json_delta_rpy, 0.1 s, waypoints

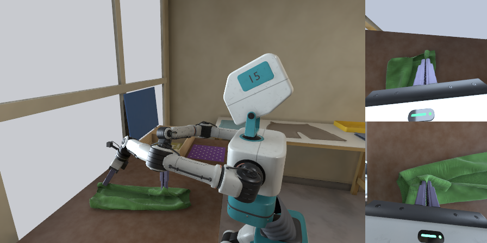R 420 157 73, -14 27 -95, 99 11 -11, 4. L 736 221 47, 48 24 -85, 45 -89 0, 2. Base. Camera -21 860 631, 43 -86 -27, -90 -44 0

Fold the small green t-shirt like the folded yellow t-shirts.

{"right": {"position": {"x": -4.9, "y": 8.9, "z": -3.9}, "rotation": {"roll": -0.2, "pitch": -0.6, "yaw": 1.8}, "grip": 0.05}, "left": {"position": {"x": -1.6, "y": 3.8, "z": -2.2}, "rotation": {"roll": 1.1, "pitch": -1.7, "yaw": -0.3}, "grip": 0.00}, "base": {"forward": 0.1, "left": 0.0, "turn_left": 0.0}}
